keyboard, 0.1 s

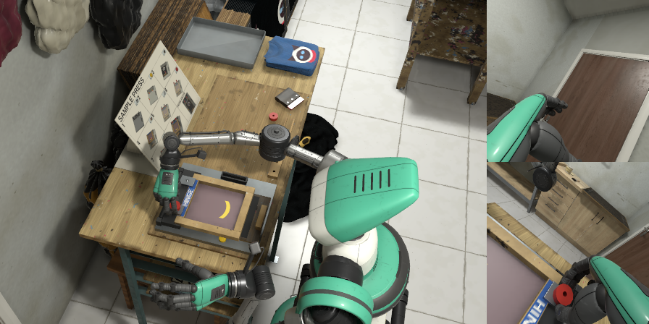R -171 1552 1050, 5 100 -3, -16 -2 -99, 32, tips 15 22 125, 24 69 126, 6 70 126, -10 40 66, -22 39 59. L -130 1183 607, -92 9 38, 38 43 82, 96, tips 15 12 123, 21 -106 124, 4 -106 125, -13 -107 122, -28 -104 102. Base. Camera 1640, 3 78 62, 100 -4 0

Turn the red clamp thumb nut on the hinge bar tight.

R> x17 thumb 0 -5 0 index 0 -2 0 middle 0 -1 0
